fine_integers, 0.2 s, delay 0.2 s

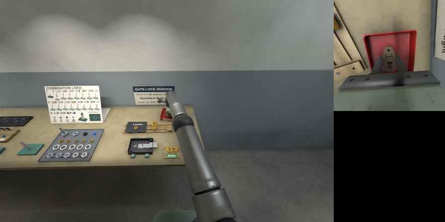R 805 138 32, 19 3 -98, 97 -15 19, 35. Camera 18 151 750, 76 1 -65, 1 -100 0
80477,13782,3238,22901,19821,2547,3506

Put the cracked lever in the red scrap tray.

80603,13765,2406,22890,19811,2579,5006
